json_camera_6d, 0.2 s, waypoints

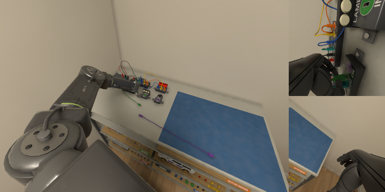R 511 287 157, 0 69 72, 59 -58 56, 81, tips 13 -10 103, 18 89 104, 3 90 105, -11 90 102, -24 88 86. L -119 -74 885, -61 24 76, -48 65 -59, 4, tips 15 -27 91, 15 -49 92, 6 -38 54, -8 -36 48, -18 -35 43. Base. Head 37 46. Camera 623, 0 -70 -72
{"right": {"position": [0.511, 0.287, 0.157], "rotation": [-0.808, -0.422, 0.411, 0.589, -0.583, 0.559], "gripper": 0.081, "thumb": [0.013, -0.010, 0.103], "index": [0.018, 0.089, 0.104], "middle": [0.003, 0.090, 0.105], "ring": [-0.011, 0.090, 0.102], "little": [-0.024, 0.088, 0.086]}, "left": {"position": [-0.119, -0.074, 0.885], "rotation": [0.632, 0.722, 0.282, -0.480, 0.650, -0.589], "gripper": 0.004, "thumb": [0.015, -0.027, 0.091], "index": [0.015, -0.049, 0.092], "middle": [0.006, -0.038, 0.054], "ring": [-0.008, -0.036, 0.048], "little": [-0.018, -0.035, 0.043]}, "base": [0.000, 0.000, 0.000], "head": [0.638, 0.799]}

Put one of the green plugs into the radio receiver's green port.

{"right": {"position": [0.510, 0.286, 0.157], "rotation": [-0.808, -0.422, 0.411, 0.589, -0.582, 0.560], "gripper": 0.081, "thumb": [0.013, -0.010, 0.103], "index": [0.018, 0.089, 0.104], "middle": [0.003, 0.090, 0.105], "ring": [-0.011, 0.090, 0.102], "little": [-0.024, 0.088, 0.086]}, "left": {"position": [-0.118, -0.073, 0.886], "rotation": [0.631, 0.723, 0.281, -0.481, 0.649, -0.589], "gripper": 0.000, "thumb": [0.017, -0.046, 0.080], "index": [0.019, -0.031, 0.080], "middle": [0.005, -0.037, 0.055], "ring": [-0.008, -0.036, 0.048], "little": [-0.017, -0.034, 0.044]}, "base": [0.000, 0.000, 0.000], "head": [0.637, 0.799]}
